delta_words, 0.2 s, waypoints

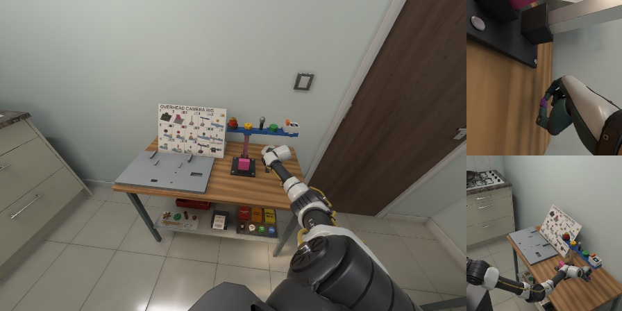R 256 613 734, 43 78 45, -69 -4 72, 6, tips 18 32 106, 19 61 108, 6 44 67, -10 41 59, -21 41 53. Base. Head -41 36. Camera 645, 3 63 77, 100 -5 0

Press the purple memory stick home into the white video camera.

R left 11 up 5 near 10 tipaway 1 cw 6 tipleft 4 close 4t500501499i500496498m500500500r500500499l500500500 E500500
